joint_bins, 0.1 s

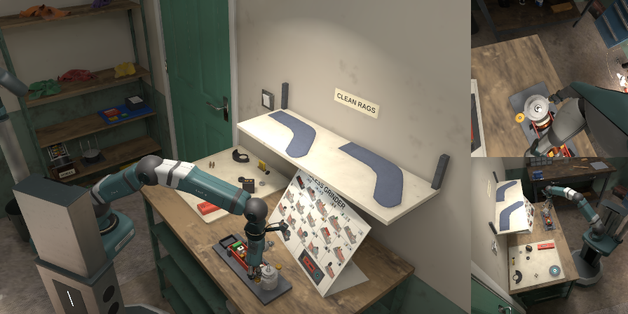R joints 86 47 60 73 102, 132 -642 124, 60 -9 -80, -79 12 -60, 96, tips 15 -12 123, 21 102 125, 4 106 125. Torso joints 577. Base. Camera -761 -972 1139, 76 36 -54, 42 -91 -2

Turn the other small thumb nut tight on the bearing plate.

128 132 121 131 169 255 128 128 128 128 128 128 128 128 128 128 128 128 128
